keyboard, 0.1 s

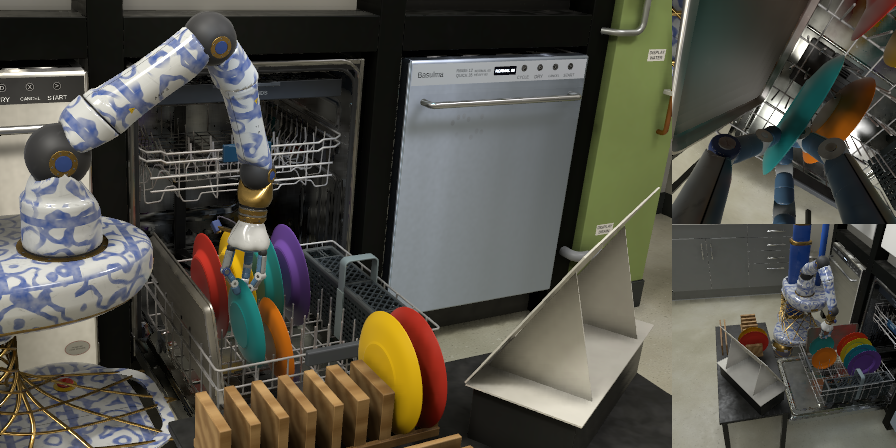R -146 803 1678, -8 98 -15, 88 14 45, 0, tips 0 -12 146, 5 3 146, -6 4 146. Base. Camera 1264, 2 36 93, 100 -6 0

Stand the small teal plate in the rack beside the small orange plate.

> d2 f9 w1 x1
